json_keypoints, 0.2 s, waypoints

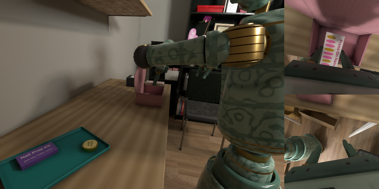R 409 -295 909, 23 41 -88, 87 -50 -1, 70. L 531 59 887, 20 16 -97, 55 -83 -2, 54. Base. Camera -10 732 1109, 65 -68 -34, -71 -70 5
{"right": {"points": [381.5, -344.1, 1015.2, 369.6, -272.3, 909.6, 447.8, -317.1, 908.8]}, "left": {"points": [507.3, 40.6, 1002.8, 552.0, 28.4, 886.0, 511.0, 90.5, 887.5]}, "base": [0.0, 0.0, 0.000]}

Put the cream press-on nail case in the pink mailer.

{"right": {"points": [381.7, -344.1, 1015.1, 369.7, -272.3, 909.6, 447.9, -317.0, 908.7]}, "left": {"points": [540.5, 4.0, 993.6, 585.4, -8.2, 877.5, 547.0, 51.0, 877.8]}, "base": [0.0, -0.1, 0.000]}
